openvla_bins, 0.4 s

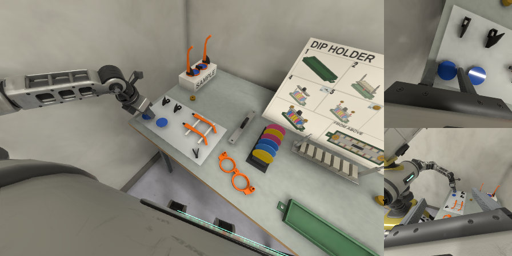R 309 -66 114, -92 -14 36, 27 -89 36, 110. L -188 -63 576, 16 34 93, 86 42 -30, 47. Base. Head 19 54. Camera 461, 0 -58 -81

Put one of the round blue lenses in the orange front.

128 128 128 128 128 128 255 130 123 120 128 128 129 101 128 128 128 128 128
